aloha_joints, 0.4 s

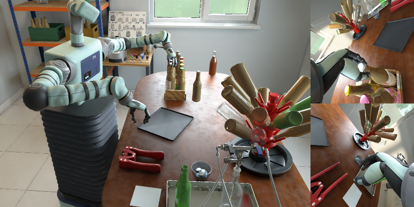R joints 71 86 -63 125 87 -65 63, 471 -239 277, 0 -1 -100, 94 34 0, 30, tips 12 18 104, 20 61 105, 5 61 106. L joints -5 76 25 94 124 -87 -10, 401 518 253, 0 0 -100, -85 53 0, 20, tips 12 -22 104, 20 -55 106, 4 -56 105. Torso joints 266. Base. Camera 845 -1116 899, -28 82 -49, 95 32 0
[-0.090, 1.325, 0.428, 1.647, 2.157, -1.521, -0.173, 0.25, 0.012, -0.022, 0.104, 0.020, -0.055, 0.106, 0.004, -0.056, 0.105, 1.244, 1.493, -1.095, 2.174, 1.523, -1.142, 1.091, 0.37, 0.012, 0.018, 0.104, 0.020, 0.061, 0.105, 0.005, 0.061, 0.106, 0.266, 0.000, 0.000, 0.000]

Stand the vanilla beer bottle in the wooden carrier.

[-0.096, 1.314, 0.427, 1.654, 2.143, -1.514, -0.178, 0.07, 0.015, -0.043, 0.098, 0.018, -0.042, 0.102, 0.004, -0.046, 0.101, 1.243, 1.494, -1.095, 2.175, 1.522, -1.140, 1.090, 0.38, 0.012, 0.018, 0.104, 0.020, 0.060, 0.105, 0.005, 0.060, 0.105, 0.266, 0.000, 0.000, 0.000]
